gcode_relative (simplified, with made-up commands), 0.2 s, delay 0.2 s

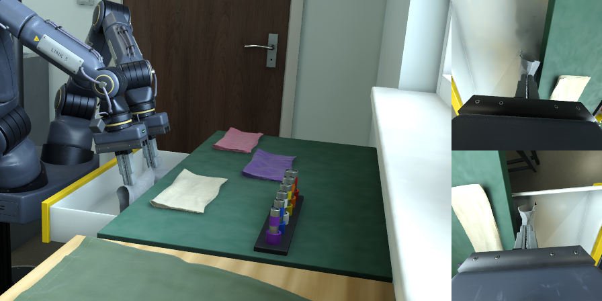R 445 -298 801, 24 0 -97, -97 0 -24, 2. L 445 -142 801, 24 0 -97, 97 0 24, 2. Base. Camera 912 -1481 1206, -20 95 -25, 97 22 6

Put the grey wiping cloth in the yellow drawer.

T1 G91 G1 X-13.3 Y0.2 Z-14.1 A0.0 B0.0 C0.0 S0.0
T2 G91 G1 X-13.5 Y-0.8 Z-14.9 A0.0 B0.0 C0.0 S4.7
